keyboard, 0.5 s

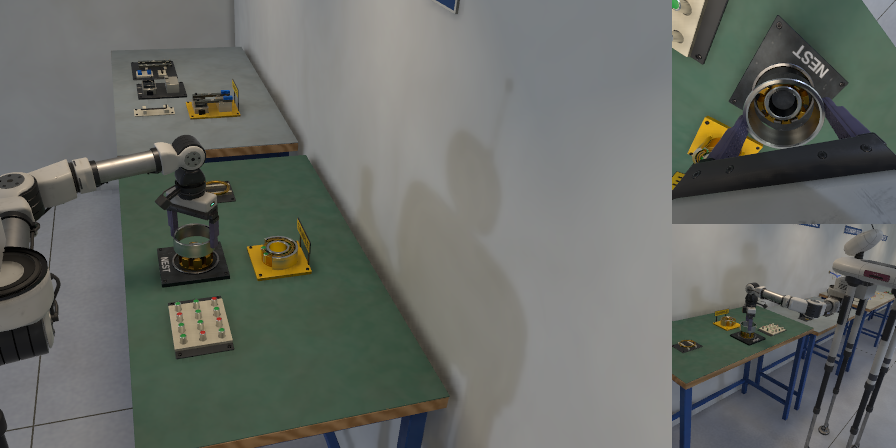R -289 871 1307, 0 100 0, -93 0 38, 99. Base. Camera 955, 3 53 85, 100 -6 0

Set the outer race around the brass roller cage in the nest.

> f19 s2 x11
